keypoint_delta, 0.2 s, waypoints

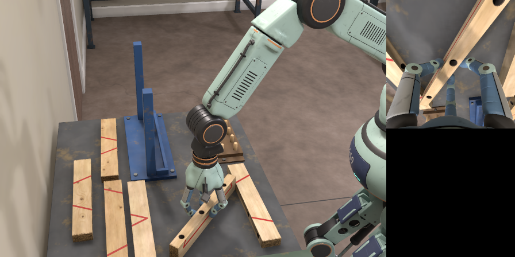R 35 834 884, 0 100 0, -87 0 50, 33, tips 0 -24 147, 22 13 147, -21 12 147. Base. Camera 876, 1 56 83, 100 -1 0

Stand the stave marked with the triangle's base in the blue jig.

R500500500492500504509500495t500505497i494496497m507495496
